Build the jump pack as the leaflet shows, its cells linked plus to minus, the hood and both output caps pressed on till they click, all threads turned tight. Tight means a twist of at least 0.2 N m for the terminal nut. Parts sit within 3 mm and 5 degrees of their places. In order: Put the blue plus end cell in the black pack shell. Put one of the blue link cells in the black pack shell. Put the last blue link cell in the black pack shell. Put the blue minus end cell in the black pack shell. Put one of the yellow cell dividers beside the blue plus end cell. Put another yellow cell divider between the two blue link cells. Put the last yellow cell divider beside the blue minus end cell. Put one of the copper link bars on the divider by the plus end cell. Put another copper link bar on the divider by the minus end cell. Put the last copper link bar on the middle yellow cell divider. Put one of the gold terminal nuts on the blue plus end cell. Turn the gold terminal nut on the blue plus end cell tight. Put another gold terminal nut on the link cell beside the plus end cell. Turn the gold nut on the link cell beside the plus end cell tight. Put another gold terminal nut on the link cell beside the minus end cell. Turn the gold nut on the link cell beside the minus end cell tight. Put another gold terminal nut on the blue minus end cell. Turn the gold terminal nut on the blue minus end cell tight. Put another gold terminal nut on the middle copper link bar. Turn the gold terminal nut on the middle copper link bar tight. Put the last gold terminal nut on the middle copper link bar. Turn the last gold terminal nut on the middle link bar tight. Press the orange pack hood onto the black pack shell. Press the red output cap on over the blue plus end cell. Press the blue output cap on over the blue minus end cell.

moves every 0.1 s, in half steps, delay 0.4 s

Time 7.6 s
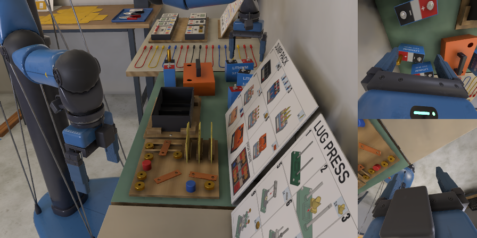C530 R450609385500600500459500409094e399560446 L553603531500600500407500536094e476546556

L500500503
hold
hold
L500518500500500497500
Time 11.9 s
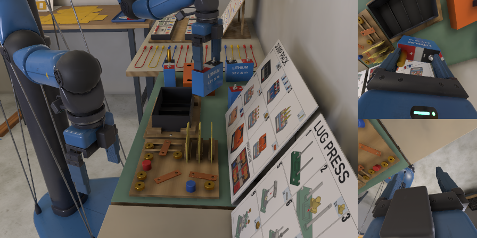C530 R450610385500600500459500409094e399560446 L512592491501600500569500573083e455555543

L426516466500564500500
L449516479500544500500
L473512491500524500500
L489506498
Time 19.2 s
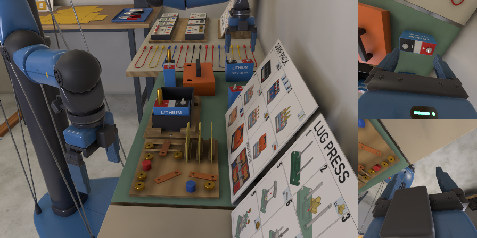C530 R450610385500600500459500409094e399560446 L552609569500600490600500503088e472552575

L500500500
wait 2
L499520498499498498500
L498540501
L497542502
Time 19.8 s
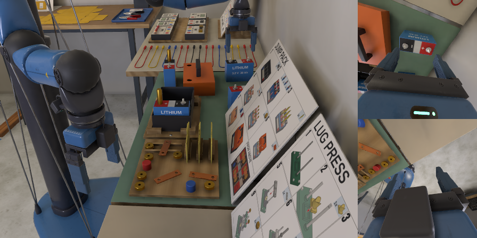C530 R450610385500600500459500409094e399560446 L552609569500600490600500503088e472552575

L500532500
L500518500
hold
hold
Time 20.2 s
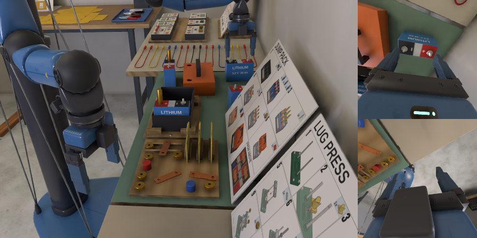C530 R450610385500600500459500409094e399560446 L552615569501599490600499504088e472552575

L498500501500500500477
hold
L500500500
hold
hold
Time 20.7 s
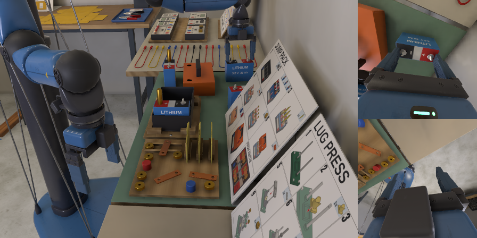C530 R450610385500600500459500409094e399560446 L552618569501599490600499504088e472552575

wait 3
L500476497
L497450492
L489428468
L474420442500502500500
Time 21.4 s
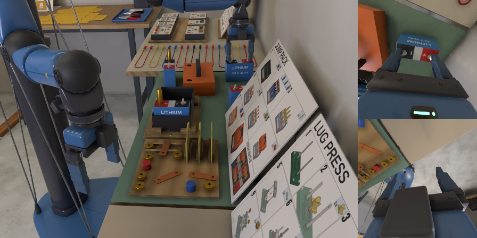C530 R450610385500600500459500409094e399560446 L552618569501599490600500504077e472552575

L460436420500504500500
L451456409499504498500
L443476408500504500500
L440482410500504500500
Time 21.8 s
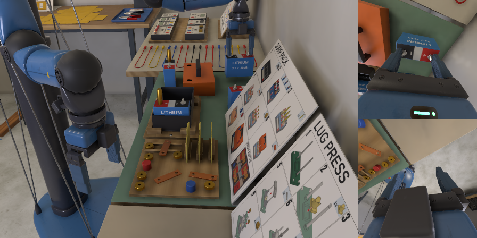C530 R450610385500600500459500409094e399560446 L552612568501599490600500505077e470553574

L434486412498504501500
L430486418497504500500
L425486421500504500500
L422484421500504500500
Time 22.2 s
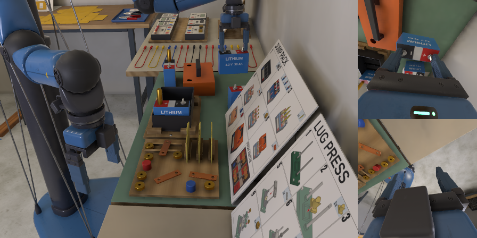C530 R450610385500600500459500409094e399560446 L541601548501600490600500502077e463557567

L421484422500504500500
L422486424500506500500
L420488425
L423486425498504501500
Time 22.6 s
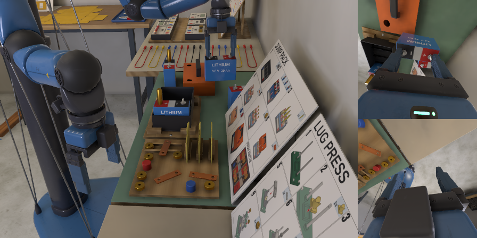C530 R450610385500600500459500409094e399560446 L526599529500600490600500499077e453561562

L423488425498504501500
L423488425499504498500
L427494427500504500500
L438498434498504501500
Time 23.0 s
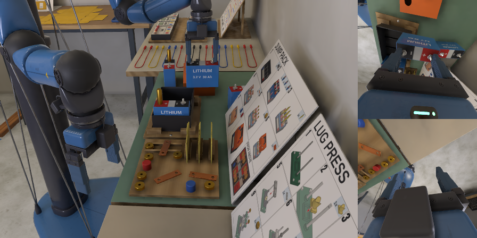C530 R450610385500600500459500409094e399560446 L509597512500600491600500496077e445564559

L459506453
L478510474
L491506492
hold
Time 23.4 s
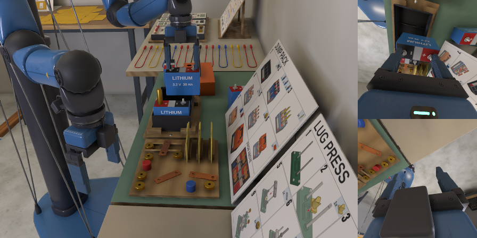C530 R450610385500600500459500409094e399560446 L493596496500600490600500493077e439564555

hold
hold
hold
hold
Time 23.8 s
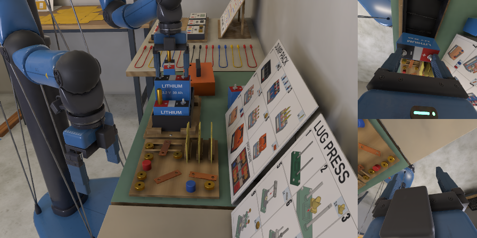C530 R450610385500600500459500409094e399560446 L487599489499599490600500492077e437564553

L499494498
hold
L498492501
hold
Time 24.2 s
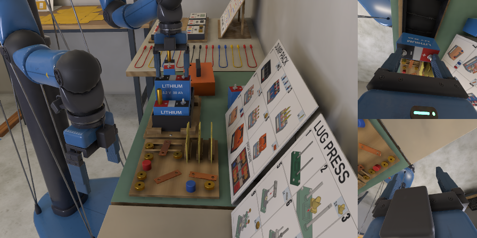C530 R450610385500600500459500409094e399560446 L487599489499599490600500492077e437564553

L498494501
hold
L497500500
L496510498500502497500
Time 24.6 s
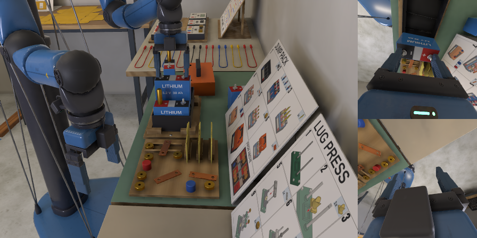C530 R450610385500600500459500409094e399560446 L487599489499599490600500492077e437564553

L496516498
L497516500
L500510500
hold
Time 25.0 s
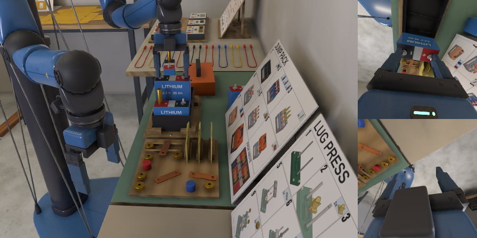C530 R450610385500600500459500409094e399560446 L487599489499599490600500492077e437564553

hold
hold
L498508501
L498524501
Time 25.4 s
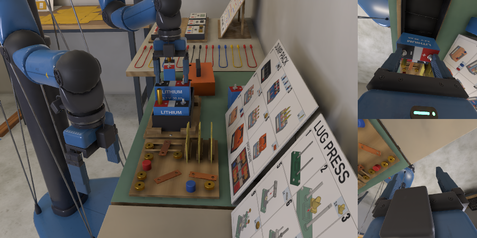C530 R450610385500600500459500409094e399560446 L486604488500599490600499491077e436565554

L498532501
L500530500
L498524501
L498518501
L498510501
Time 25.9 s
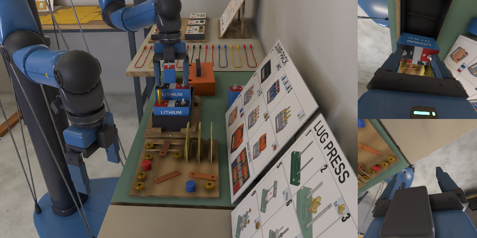C530 R450610385500600500459500409094e399560446 L486606488500599490600499491077e436565554

L498506501
hold
hold
L498500501500500500511
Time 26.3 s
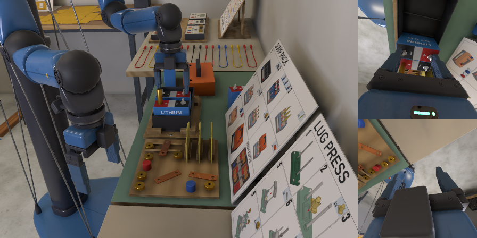C530 R450610385500600500459500409094e399560446 L486614488500599490600499491077e435565555

hold
hold
hold
hold
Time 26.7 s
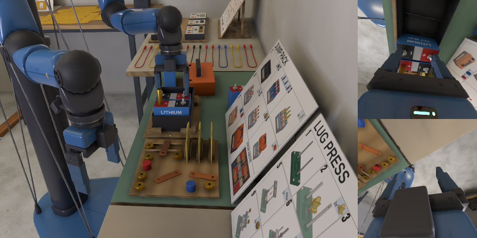C530 R450610385500600500459500409094e399560446 L486615488500599490600499491077e435565555

hold
hold
hold
hold
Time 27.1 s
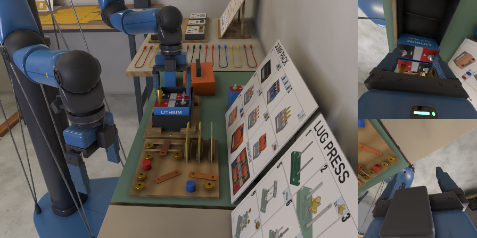C530 R450610385500600500459500409094e399560446 L486615488500599490600499491088e435565555

hold
hold
L501500502
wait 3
L504480499
L515462504500498500500
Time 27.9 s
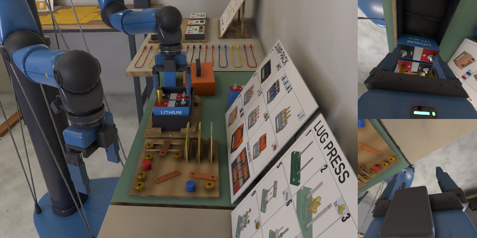C530 R450610385500600500459500409094e399560446 L486615488500599490600499491088e435565555

L545466513500496500500
L574478522500494500500
L591484527500492500500
L593488527500492500500
L595490529502492499500
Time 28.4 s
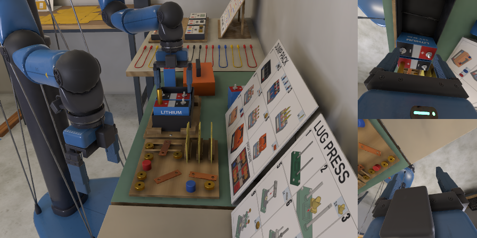C530 R450610385500600500459500409094e399560446 L487612488500599490600499491088e436565555

L595490529502492499500
L593490527500492500500
L593490527500492500500
L595494529502492499500
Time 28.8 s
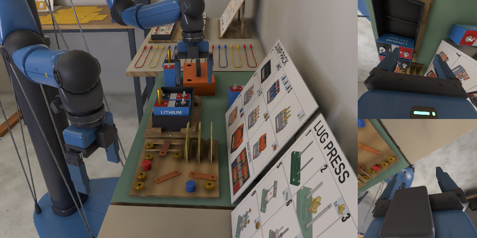C530 R450610385500600500459500409094e399560446 L506607494500599489600500497088e446562552

L593498527500492497500
L584506524499492498500
L570514522500492500500
L544518515
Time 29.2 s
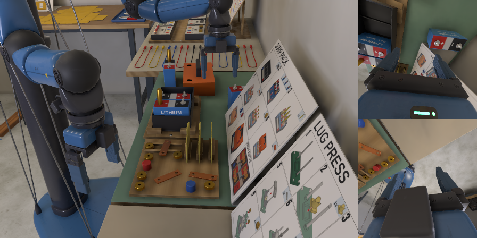C530 R450610385500600500459500409094e399560446 L527605500500599490600500503088e460555549

L519518506
L506512501
hold
hold
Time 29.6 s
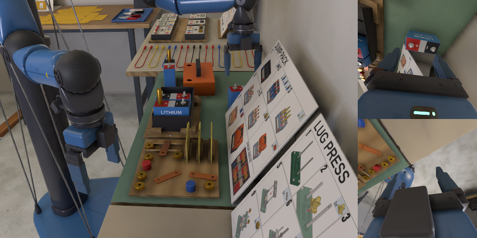C530 R450610385500600500459500409094e399560446 L544606505501599490600500508088e473545548

hold
L496520495
L497538492500502500500
L498540494
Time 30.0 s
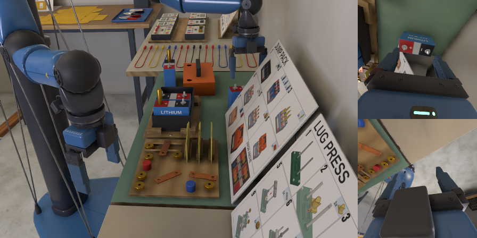C530 R450610385500600500459500409094e399560446 L548610507501600490600500509088e476543547

L499530498
L497518500
hold
hold
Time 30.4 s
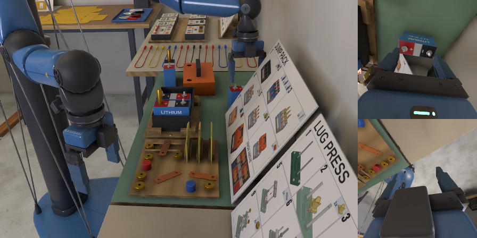C530 R450610385500600500459500409094e399560446 L548613506501600490600500509088e476542547

L500498503500500500477
L501500502
hold
hold
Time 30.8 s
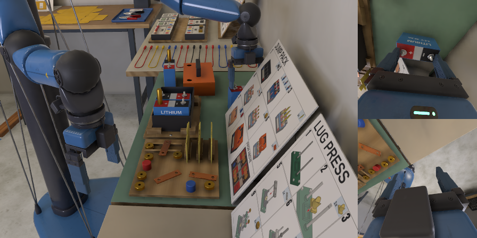C530 R450610385500600500459500409094e399560446 L547618505501600490600500508088e477541546

hold
hold
hold
hold
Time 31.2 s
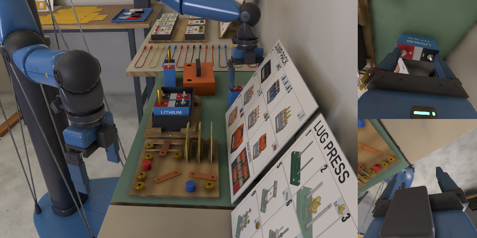C530 R450610385500600500459500409094e399560446 L548618506501600490600500508085e477541546

L497478500
L493456500
L478434497499502498500
L452422496499504498500
L426434496499506498500
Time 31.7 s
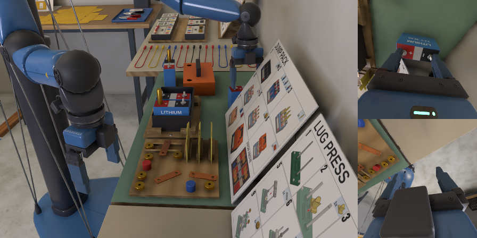C530 R450610385500600500459500409094e399560446 L548618506501600490600500508077e477541546

L411454495500508500500
L401472495500508500500
L401480492500508500500
L401486495500508500500
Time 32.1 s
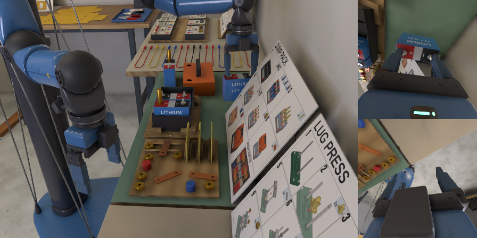C530 R450610385500600500459500409094e399560446 L541605505501600490600499506077e470548548

L402486494498508501500
L400486493498508501500
L401486495500508500500
L408490494500508500500
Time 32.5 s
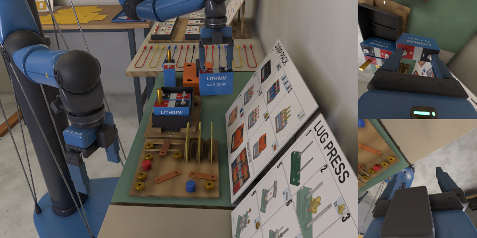C530 R450610385500600500459500409094e399560446 L519600504501600490600499501077e455558552

L421494495500508500500
L444498495
L468502497
L487500500498502501500
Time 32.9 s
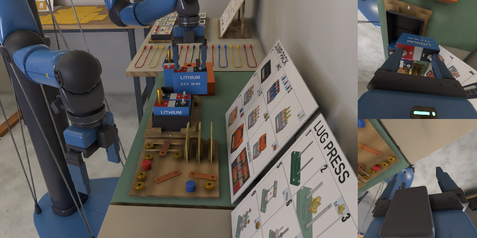C530 R450610385500600500459500409094e399560446 L498598503500600490600499495077e441564557

L496496501
hold
hold
hold
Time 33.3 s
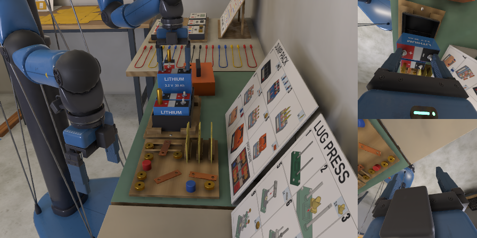C530 R450610385500600500459500409094e399560446 L488599502500600490600500492077e434567560

hold
L497494500
hold
hold
hold
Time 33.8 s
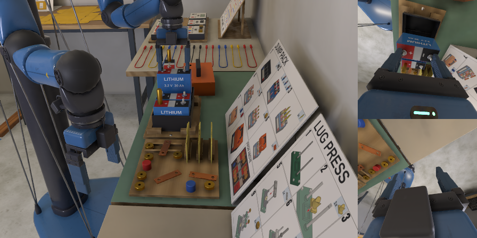C530 R450610385500600500459500409094e399560446 L488599502499599490600500491077e433567561

L498504497502500499500
L498514494502498499500
L499516496
L500514500
L500506500
